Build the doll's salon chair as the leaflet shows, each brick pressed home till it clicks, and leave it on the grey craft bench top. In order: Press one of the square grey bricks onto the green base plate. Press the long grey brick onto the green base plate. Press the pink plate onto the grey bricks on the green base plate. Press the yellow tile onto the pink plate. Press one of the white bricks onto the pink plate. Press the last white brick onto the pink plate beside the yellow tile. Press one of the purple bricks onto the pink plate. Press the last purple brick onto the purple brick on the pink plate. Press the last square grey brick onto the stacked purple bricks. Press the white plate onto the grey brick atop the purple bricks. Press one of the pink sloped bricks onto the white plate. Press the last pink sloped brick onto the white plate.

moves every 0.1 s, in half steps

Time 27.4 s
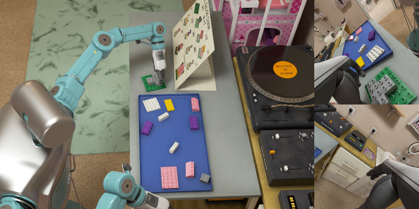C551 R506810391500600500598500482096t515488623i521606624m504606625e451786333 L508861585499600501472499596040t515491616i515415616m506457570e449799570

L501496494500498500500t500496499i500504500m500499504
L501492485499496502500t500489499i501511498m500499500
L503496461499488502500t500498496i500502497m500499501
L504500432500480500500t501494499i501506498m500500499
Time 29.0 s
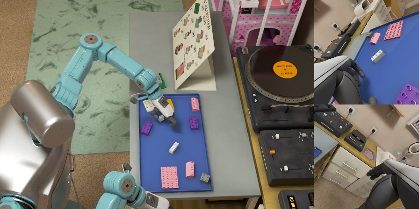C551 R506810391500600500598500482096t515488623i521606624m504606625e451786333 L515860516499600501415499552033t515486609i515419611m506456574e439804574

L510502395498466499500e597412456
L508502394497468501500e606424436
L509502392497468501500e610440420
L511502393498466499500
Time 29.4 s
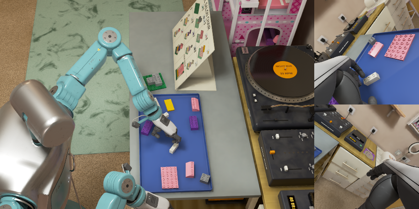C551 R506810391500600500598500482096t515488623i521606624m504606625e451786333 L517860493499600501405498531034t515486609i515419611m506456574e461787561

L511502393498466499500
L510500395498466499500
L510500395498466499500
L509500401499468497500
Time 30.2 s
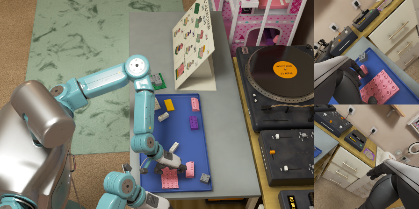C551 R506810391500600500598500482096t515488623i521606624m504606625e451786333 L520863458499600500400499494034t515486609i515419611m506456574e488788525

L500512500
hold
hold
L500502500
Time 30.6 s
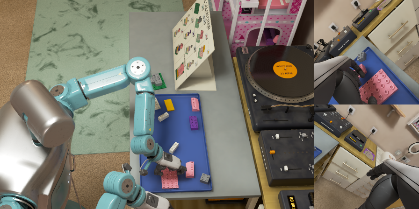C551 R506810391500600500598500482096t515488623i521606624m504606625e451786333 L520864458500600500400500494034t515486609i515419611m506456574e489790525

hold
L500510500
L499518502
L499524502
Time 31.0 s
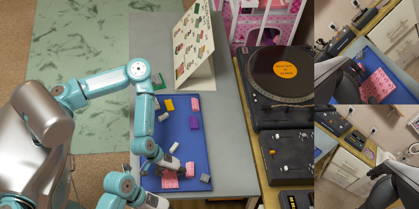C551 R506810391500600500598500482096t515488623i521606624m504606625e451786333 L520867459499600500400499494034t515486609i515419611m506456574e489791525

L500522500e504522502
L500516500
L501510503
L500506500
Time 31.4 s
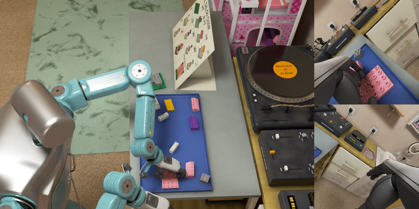C551 R506810391500600500598500482096t515488623i521606624m504606625e451786333 L520870459500600500400500494033t515486609i515420611m506456574e490794525

hold
L500504500500500500500
hold
L497504501t501498498i501502497
Lt501496497i501504497
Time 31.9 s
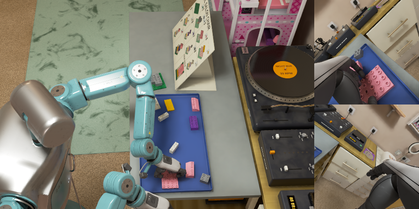C551 R506810391500600500598500482096t515488623i521606624m504606625e451786333 L520870459500600500400500494032t516486609i516421609m506456574e490794525

L500504500t501495497i501505497
L500502500i500504499
L500502500t499500500i500501500
Lt499498500i500504499m500500498
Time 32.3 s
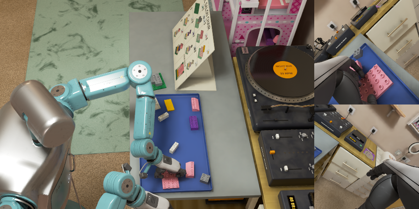C551 R506810391500600500598500482096t515488623i521606624m504606625e451786333 L520870459500600500400500494030t516484607i516422608m506456574e490794525

L500500500t500495500i501506499m500500497
L500486500
L499468502m500500497
L500456509t500494499m500500497
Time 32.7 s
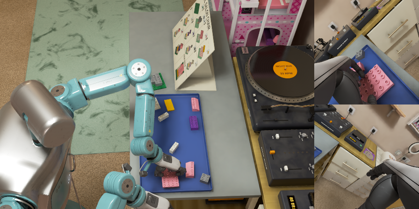C551 R506810391500600500598500482096t515488623i521606624m504606625e451786333 L520866459500600500400500494030t516484608i516422608m506456571e489792526

L498454521500498500500m500500497
L494468551500496500500m500500497
L489488580500496500500e463482571
L487498602500494500500m500500497e450478582
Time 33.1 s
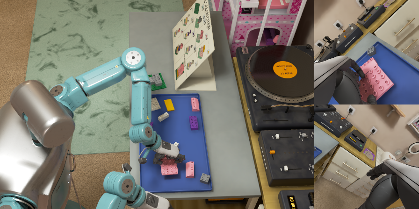C551 R506810391500600500598500482096t515488623i521606624m504606625e451786333 L518861472500600500400500492030t516484608i516422608m506456567e484788536

L486500608500494500500e440482588
L485500610500494500500m500500497e431500593
L485500610501494503500
L485500610502494501500
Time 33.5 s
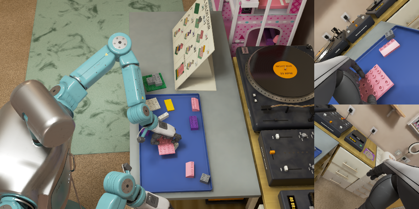C551 R506810391500600500598500482096t515488623i521606624m504606625e451786333 L515861495500600500401500487030t516484608i516422608m506456564e469787555

L485502610502494501500m500499498
L487500611500494500500
L485500610500494500500
L484500609500494500500
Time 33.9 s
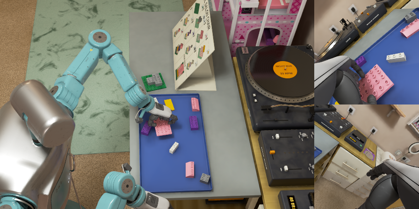C551 R506810391500600500598500482096t515488623i521606624m504606625e451786333 L513861515500600499401500484030t516484608i516422608m506455563e447798571

L485500610502494501500
L487500611502494501500e398582519
L487500611502494501500e408566508
L484502612502494501500e420556498
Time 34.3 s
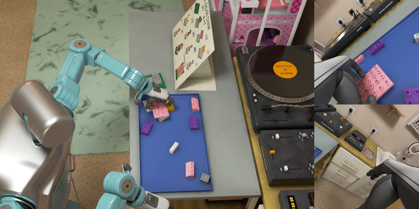C551 R506810391500600500598500482096t515488623i521606624m504606625e451786333 L509861542500600499402499479030t516484608i516422608m506455563e425815576

L484500612503494499500e433540494
L485500610503494499500
L485500610502494501500
L486500608500494500500
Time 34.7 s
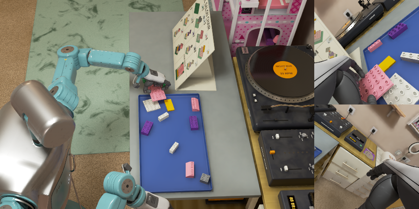C551 R506810391500600500598500482096t515488623i521606624m504606625e451786333 L506861562500600500403500475030t516484608i516422608m506455563e413823574

L486500608500494500500
L487500597502494501500
L490500579502496501500
L495506549
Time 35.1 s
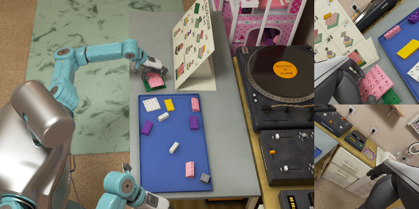C551 R506810391500600500598500482096t515488623i521606624m504606625e451786333 L503861584499600499404499472030t516484608i516422608m506455563e409825573

L497514523501498498500
L499512506
hold
hold
L500502500501502503500
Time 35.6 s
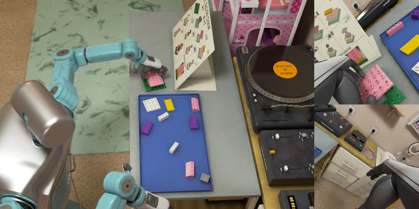C551 R506810391500600500598500482096t515488623i521606624m504606625e451786333 L503863585500600500404500471030t516484608i516422608m506455563e408826573

L501504503499506502500e503488504
L501506503499504502500e501490503
L499506502
L500504500
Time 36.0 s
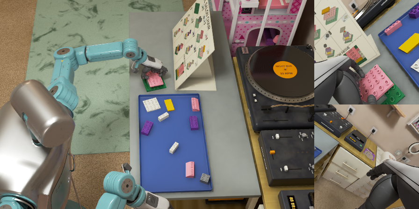C551 R506810391500600500598500482096t515488623i521606624m504606625e451786333 L503864586499600499404499473030t516484608i516422608m506455563e409825573

L502502501
L499502502
L497502501
L499502497
hold
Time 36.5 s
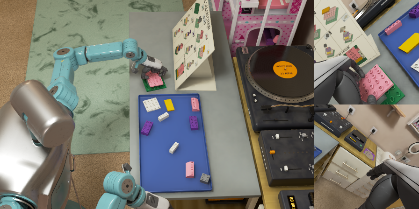C551 R506810391500600500598500482096t515488623i521606624m504606625e451786333 L503864586499600500404499473030t516484608i516422608m506455563e409825573

hold
L500502500
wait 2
L500514500
L500524500
L499530502
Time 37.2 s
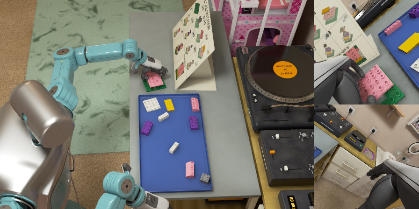C551 R506810391500600500598500482096t515488623i521606624m504606625e451786333 L503865586500600500404500473030t516484607i516422607m506455563e409825573

L499534502499500506500
L502534501495502518500
L502532501492502528500
L502530501492500523500
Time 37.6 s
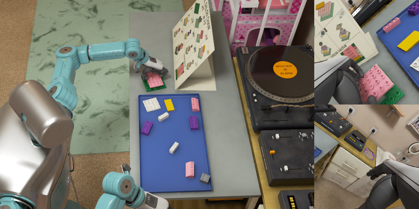C551 R505810391500600500598500482096t515488623i521606624m504606625e451786333 L503866586492600498404492474031t516486608i516423605m506455563e413823575

L498528499496500512500
L496528498501500498500
L495524497505502491500
L494512499504502488500
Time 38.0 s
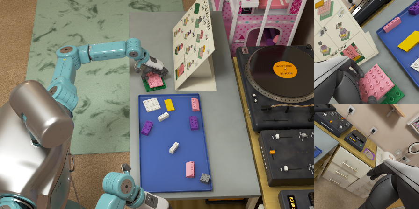C551 R505810391500600500598500482096t515488623i521606624m504606625e451786333 L503866586493600497404493473031t516486608i516424605m506455563e412824574

L496498500503500490500
L498496499
hold
L500498500500502500500
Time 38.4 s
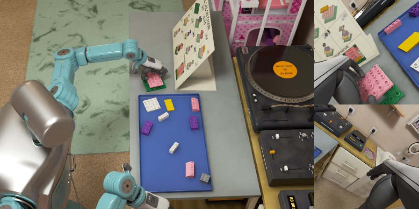C551 R506810391500600500598500482096t515488623i521606624m504606625e451786333 L503865586499600499404499473030t516484608i516422608m506455563e409826573

hold
hold
Lt500496499i500504499
L501496498t500499500i500501500
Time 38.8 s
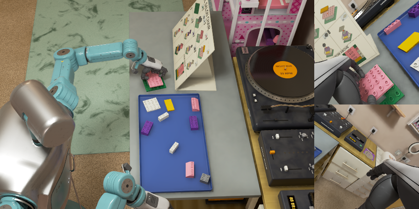C551 R506810391500600500598500482096t515488623i521606624m504606625e451786333 L503865586499600499404499474030t515484608i516422608m506455563e409826573

L501494498t500501501i500500501
L500490500t500502502i500498502
L500486500t500503504i500498504
L500480500t500503504i500496505m500501503
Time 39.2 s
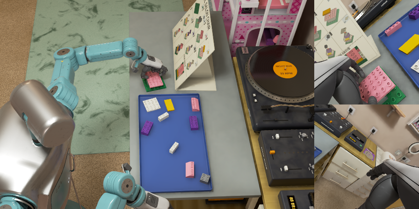C551 R506810391500600500598500482096t515488623i521606624m504606625e451786333 L503862586499600499404499474034t515486611i516420611m506455563e409825573

L500478500m500501506
L500480500t500502502
L500488500m500500506
Li500499500m500500506
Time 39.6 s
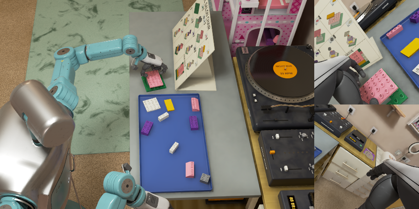C551 R506810391500600500598500482096t515488623i521606624m504606625e451786333 L503859586499600499404499474037t515489613i516418614m506456570e410825574

Li499499500
Lm500500503
L501500498t500503503i500497504
L501496494t500506508i500495511m500500501
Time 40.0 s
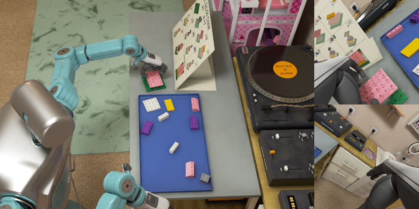C551 R506810391500600500598500482096t515488623i521606624m504606625e451786333 L503859585499600499404499474039t515490615i515415616m506456574e410825574

L501494485t499513510i500488511
L504494457499500502500t497516508i500485507
L508498429500500504500t499515503i501485501e509488505
L509500410499500506500t502510500e517482507
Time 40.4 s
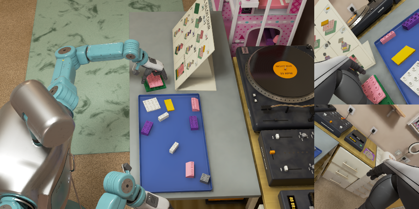C551 R506810391500600500598500482096t515488623i521606624m504606625e451786333 L504858575497600499404497474066t514508624i515397625m506456574e411824574

L509502401499502506500t502506499i500495499e526482507
L509500396497502505500e535478507
L510500399497502505500
L508502416
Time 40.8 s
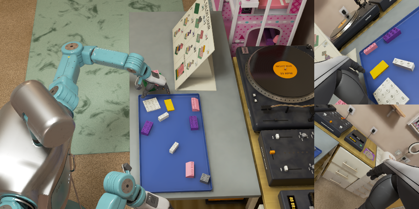C551 R506810391500600500598500482096t515488623i521606624m504606625e451786333 L506858553493600498403493475072t515512623i515394624m506456574e418819576

L506506437498500504500
L503512463
L503516486
L501512498
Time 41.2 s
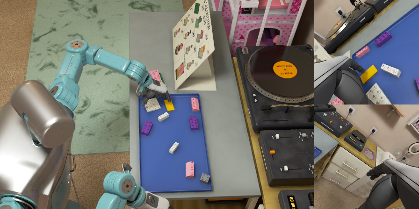C551 R506810391500600500598500482096t515488623i521606624m504606625e451786333 L507860547492600498404491475072t515512623i515394624m506456574e422816576

hold
hold
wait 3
L500508500
L500516500
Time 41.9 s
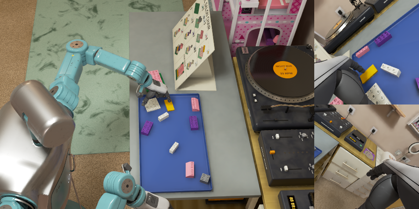C551 R506810391500600500598500482096t515488623i521606624m504606625e451786333 L507861547492600498404491475072t515512623i515394624m506456574e422816576

L500522500
L500522500
L500516500
L500510500
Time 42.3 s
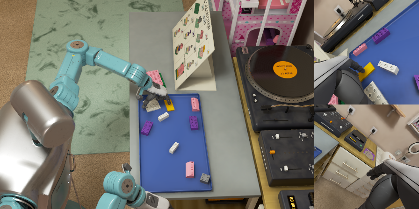C551 R506810391500600500598500482096t515488623i521606624m504606625e451786333 L507865547492600498404491475072t515512623i515394624m506456574e422817576

L504504502
L512502504
L520500506
L524500506
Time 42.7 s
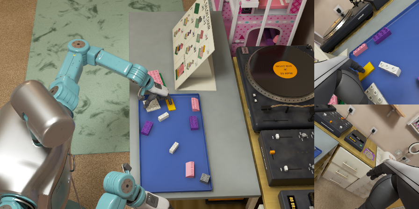C551 R506810391500600500598500482096t515488623i521606624m504606625e451786333 L508866548492600498404491475072t515512623i515394624m506456574e424816576

L520500504
L516498504
L508488502
L502480501
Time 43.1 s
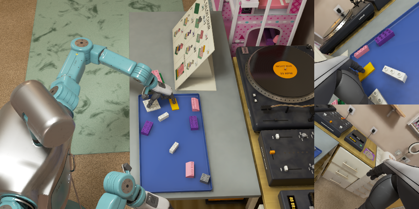C551 R506810391500600500598500482096t515488623i521606624m504606625e451786333 L512866548492600498404491475072t515512623i515394624m506456574e427814576

L500484500
hold
hold
hold
L504500500t500495501i500505501
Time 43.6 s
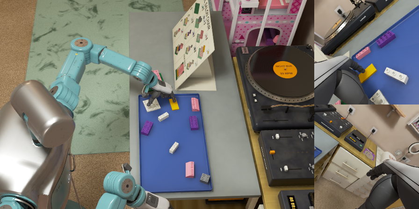C551 R506810391500600500598500482096t515488623i521606624m504606625e451786333 L512863549492600498404491475072t515512623i515394624m506456574e427814576

L508500502t500489502i500513502
L510500503501502498500t500485501i500517498
L512500504t500487497i500515494
L515500506502500496500t500489493i500512487
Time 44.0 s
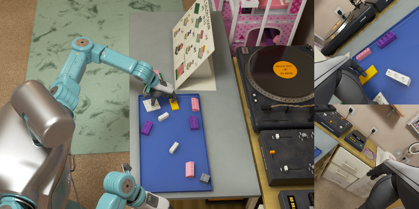C551 R506810391500600500598500482096t515488623i521606624m504606625e451786333 L514863549492600498403492475052t516500625i515410624m506456574e428813576

L521500507502500496500t500490486i501511485
L526500507500502496500t500490485i501510489
L528500508501502494500t500489488i501509494
L525500509t500494494i500503499
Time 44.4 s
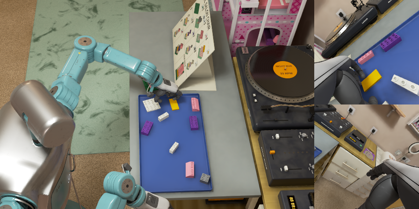C551 R506810391500600500598500482096t515488623i521606624m504606625e451786333 L519863551496600499403495476029t516485609i516425608m506456574e431811576

L523500508502500496500i500503500
L521500507500502496500t501496499i500501500
L520500506500502496500t500497499i500504499m500500499
L516500504502500496500t500499500i500501500m499500500
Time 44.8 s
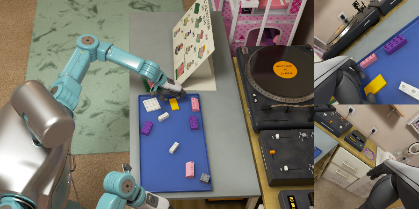C551 R506810391500600500598500482096t515488623i521606624m504606625e451786333 L524863552498600500403498477022t516480606i517428608m506456574e434809575

L513502505502500496500t500499500i500502499m500500499
L508504502t501495499i501505498m500500498
L504506502t501499500i500499500m500500501
Lm500500501
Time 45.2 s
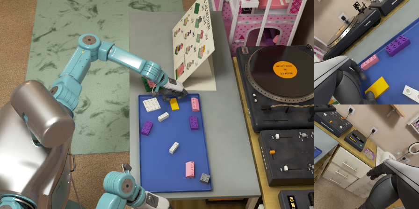C551 R506810391500600500598500482096t515488623i521606624m504606625e451786333 L526864553500600500403500477017t517477606i517432606m506456573e435808575

L502504501t500502501
L500504500
hold
hold
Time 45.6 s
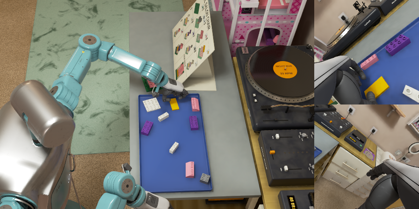C551 R506810391500600500598500482096t515488623i521606624m504606625e451786333 L526864553500600500403500477021t517478607i517428607m506456574e435808575

hold
L500506500
L500514500
L500524500
L500530500
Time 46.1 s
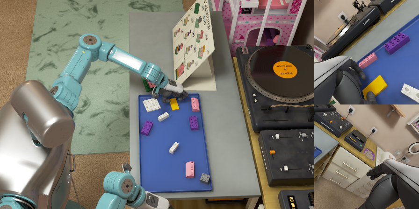C551 R506810391500600500598500482096t515488623i521606624m504606625e451786333 L526867553500600500403500477021t517478607i517428607m506456574e436807575

L500528500
L500520500
L498510499
hold
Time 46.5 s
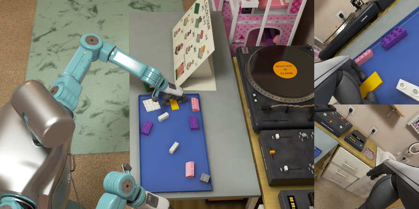C551 R506810391500600500598500482096t515488623i521606624m504606625e451786333 L526872553500600500403500477021t517478607i517428607m506456574e437807575

L500500500
hold
Lt500497500i500503500
Lt500495500i500505500
hold
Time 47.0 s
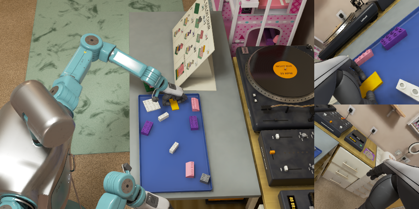C551 R506810391500600500598500482096t515488623i521606624m504606625e451786333 L526872553500600500403500477016t517475607i517432608m506456574e437807575

Li500505500
Lt500501500i500501500
Lt500500499i500502499m500500499
Li500502499m500500497
Lt500497499i500504499
Lm500500497
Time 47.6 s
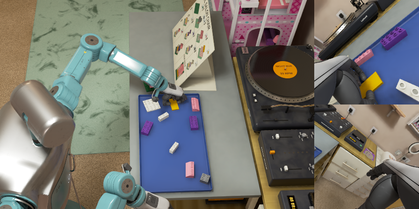C551 R506810391500600500598500482096t515488623i521606624m504606625e451786333 L526872553500600500403500477016t517475607i517433608m506456572e437807575

Lm500500497
L500498500m500500497
L500486500m500500497
L500470500
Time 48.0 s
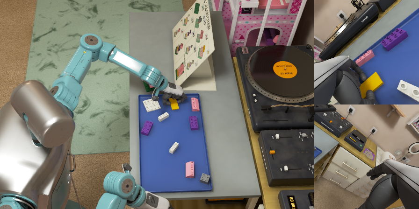C551 R506810391500600500598500482096t515488623i521606624m504606625e451786333 L526870553500600500403500477015t517475607i517433608m506456568e436807575

L498452504
L494446511
L482462534500498500500e468518506
L469484558e452528506
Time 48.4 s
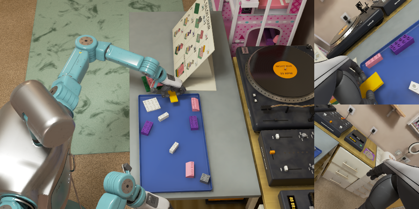C551 R506810391500600500598500482096t515488623i521606624m504606625e451786333 L524861558500600500403500476015t517475607i517433608m506456567e432810576

L457496577500496500500
L452500588500496500500
L450498591500496500500
L450500591500496500500
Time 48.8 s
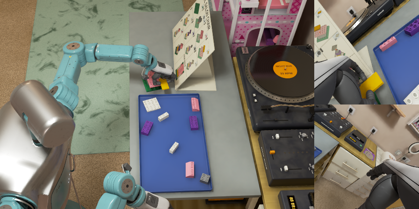C551 R506810391500600500598500482096t515488623i521606624m504606625e451786333 L513860576500600500404500474015t517475607i517433608m506456567e419819576

L456500579502496501500
L466502561502496501500
L480506537
L491512518
